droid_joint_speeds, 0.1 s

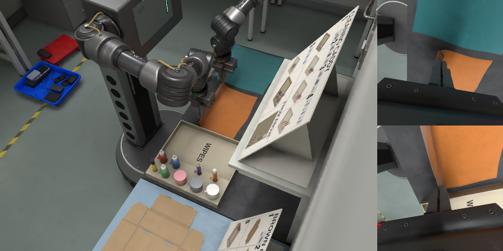R joints 94 12 -115 122 -67 -9 -77, 386 -104 67, 0 0 -100, 100 8 0, 2. L joints 94 10 -114 124 -69 -10 116, 372 98 67, 0 0 -100, 100 8 0, 2. Torso joints 745. Base. Camera 947 -884 1253, -38 47 -80, 83 54 -8

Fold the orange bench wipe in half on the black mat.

[0.05, 0.02, 0.02, -0.28, 0.02, 0.17, -0.28, 0.98, 0.09, 0.07, -0.03, -0.22, 0.08, 0.16, -0.29, 1.00, 0.006, 0.000, 0.000, 0.00]
